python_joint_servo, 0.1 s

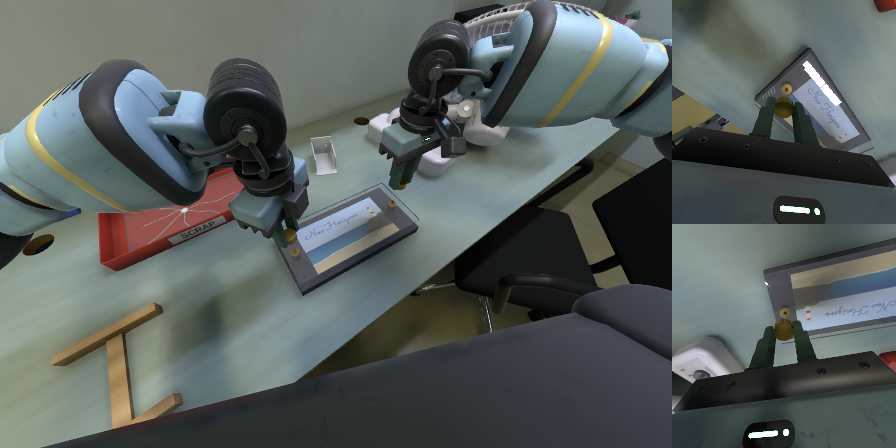R joints 134 44 -96 102 -83 90 -142, 528 -218 869, 1 0 -100, -35 94 0, 25. L joints 122 18 -79 106 -89 100 143, 445 22 869, 0 0 -100, 81 -59 0, 25. Torso joints 296. Base. Camera 219 -15 1187, 58 -12 -81, -21 -98 0
right.servo_j([2.344, 0.769, -1.669, 1.788, -1.448, 1.565, -2.486])
right.gripper.move(0.025)
left.servo_j([2.121, 0.307, -1.383, 1.856, -1.559, 1.747, 2.491])
left.gripper.move(0.025)
torso.move(0.296)
base.move(0.000, 0.000, 0.000)

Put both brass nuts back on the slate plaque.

right.servo_j([2.343, 0.770, -1.666, 1.789, -1.447, 1.567, -2.510])
right.gripper.move(0.017)
left.servo_j([2.122, 0.304, -1.383, 1.850, -1.560, 1.747, 2.493])
left.gripper.move(0.017)
